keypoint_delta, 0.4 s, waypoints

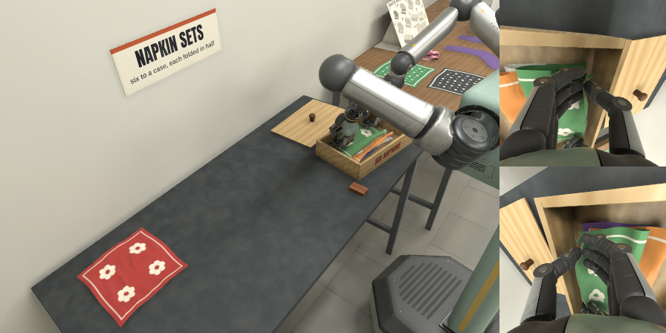R 430 873 1288, -22 93 29, 58 37 -73, 0, tips 0 -11 145, 23 6 146, 0 6 144, -23 6 145. L 279 874 1168, -22 93 29, -58 -36 73, 0, tips 0 11 145, 23 -7 146, 0 -7 144, -23 -7 146. Base. Camera 934, -6 64 77, 100 9 0

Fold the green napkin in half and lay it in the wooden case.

R504514497502500497502500497t500506497i500500500m500496499r500500500 L504513496498500502503503495t500494498i500500500m500504498r500500500
